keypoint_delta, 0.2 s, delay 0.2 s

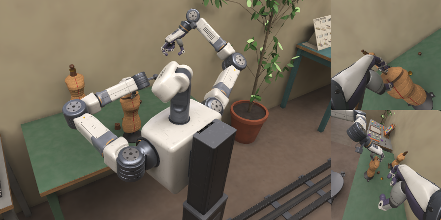R 47 633 1356, 2 99 -14, -99 0 -13, 34, tips 15 12 111, 15 81 112, 6 43 74, -10 40 66, -22 39 59. L -181 801 1245, -17 96 24, 52 29 -80, 42, tips 15 -19 124, 23 -76 125, 6 -75 125, -10 -42 57, -22 -42 52. Base. Camera 1889, 1 59 81, 100 -1 0

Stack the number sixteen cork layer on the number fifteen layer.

R500500500496500499505500500t500500500i500500500m500501499r500500500l500500500 L498495502507502491503503499t500502500i500498500m500498500r500501500l500500500
